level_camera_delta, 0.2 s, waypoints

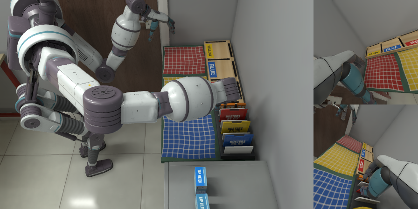R 202 946 743, 0 100 0, 25 0 97, 28, tips 22 35 153, 30 82 154, 6 84 154. L -47 923 1239, 0 100 0, -91 0 -41, 119, tips 21 14 152, 30 -130 154, 6 -130 154. Base. Camera 1125, -6 78 62, 100 8 0

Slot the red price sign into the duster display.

R524504502499493499495t500504499i500496499m500498499 L500500500500500500500
